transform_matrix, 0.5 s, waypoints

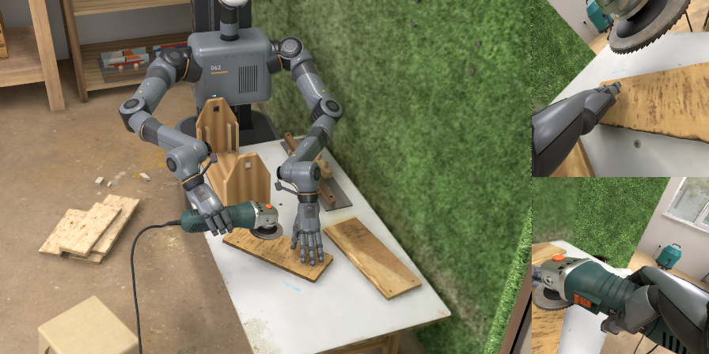R 785 -175 474, 8 30 -95, 97 18 14, 37, tips 25 12 126, 26 73 125, 6 59 124, -14 57 118. L 736 85 318, -13 1 -99, -99 11 13, 29, tips 58 -103 74, 33 -143 96, 6 -153 101, -22 -145 97. Base. Camera 2218 -427 1711, -78 20 -59, 24 97 1
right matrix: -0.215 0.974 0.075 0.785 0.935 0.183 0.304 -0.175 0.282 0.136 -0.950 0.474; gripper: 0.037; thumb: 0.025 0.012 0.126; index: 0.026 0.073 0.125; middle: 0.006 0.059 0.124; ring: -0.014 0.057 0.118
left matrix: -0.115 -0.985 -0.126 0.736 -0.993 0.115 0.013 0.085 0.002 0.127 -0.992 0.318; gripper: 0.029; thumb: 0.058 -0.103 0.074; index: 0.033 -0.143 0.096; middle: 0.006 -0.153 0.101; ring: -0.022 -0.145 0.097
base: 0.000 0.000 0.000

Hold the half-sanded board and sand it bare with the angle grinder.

right matrix: -0.212 0.975 0.072 0.786 0.931 0.179 0.317 -0.175 0.295 0.135 -0.946 0.478; gripper: 0.022; thumb: 0.025 0.037 0.124; index: 0.026 0.055 0.121; middle: 0.006 0.051 0.120; ring: -0.013 0.055 0.118
left matrix: -0.111 -0.970 -0.216 0.730 -0.994 0.110 0.019 0.089 0.006 0.217 -0.976 0.303; gripper: 0.013; thumb: 0.058 -0.104 0.074; middle: 0.006 -0.138 0.115
